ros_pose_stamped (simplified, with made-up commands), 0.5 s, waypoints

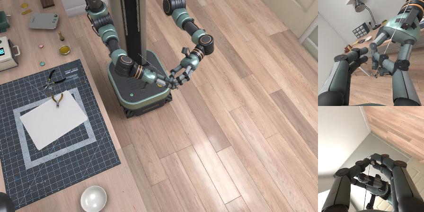R 521 -28 113, 57 75 -33, -69 22 -69, 4, tips 0 -11 144, 12 12 146, -12 10 145. L 522 -27 157, 41 -90 -14, -79 -27 -55, 13, tips 0 16 145, 12 -15 147, -12 -15 147. Camera 995 -355 1027, -40 22 -89, 42 91 4
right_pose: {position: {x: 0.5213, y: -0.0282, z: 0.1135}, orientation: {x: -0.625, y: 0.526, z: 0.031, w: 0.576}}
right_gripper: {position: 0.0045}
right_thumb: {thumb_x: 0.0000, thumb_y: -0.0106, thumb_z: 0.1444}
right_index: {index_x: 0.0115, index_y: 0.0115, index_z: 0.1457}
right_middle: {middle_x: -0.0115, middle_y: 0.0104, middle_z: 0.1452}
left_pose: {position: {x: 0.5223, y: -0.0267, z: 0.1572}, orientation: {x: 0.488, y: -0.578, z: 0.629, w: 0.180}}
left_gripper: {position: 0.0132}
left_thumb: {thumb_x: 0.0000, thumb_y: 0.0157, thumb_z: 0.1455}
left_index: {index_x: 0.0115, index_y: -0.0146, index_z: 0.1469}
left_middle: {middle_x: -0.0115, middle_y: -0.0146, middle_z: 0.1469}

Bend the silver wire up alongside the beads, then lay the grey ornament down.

right_pose: {position: {x: 0.5204, y: -0.0367, z: 0.1133}, orientation: {x: -0.635, y: 0.527, z: 0.022, w: 0.565}}
right_gripper: {position: 0.0000}
right_thumb: {thumb_x: 0.0000, thumb_y: 0.0057, thumb_z: 0.1369}
right_index: {index_x: 0.0115, index_y: -0.0043, index_z: 0.1386}
right_middle: {middle_x: -0.0115, middle_y: -0.0030, middle_z: 0.1391}
left_pose: {position: {x: 0.5177, y: -0.0120, z: 0.1617}, orientation: {x: 0.488, y: -0.578, z: 0.629, w: 0.181}}
left_gripper: {position: 0.0141}
left_thumb: {thumb_x: 0.0000, thumb_y: 0.0159, thumb_z: 0.1452}
left_index: {index_x: 0.0115, index_y: -0.0144, index_z: 0.1462}
left_middle: {middle_x: -0.0115, middle_y: -0.0145, middle_z: 0.1462}
